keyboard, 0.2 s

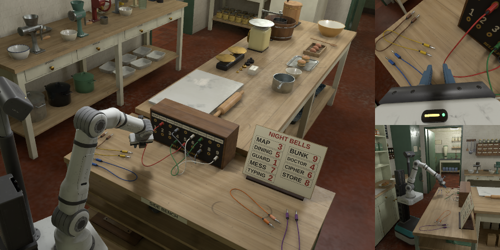R -181 1159 1602, -18 82 54, 95 0 31, 27. Base. Camera 1297, 3 54 84, 100 -6 0

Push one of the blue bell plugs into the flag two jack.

> a53 f13 s7 i1 q11
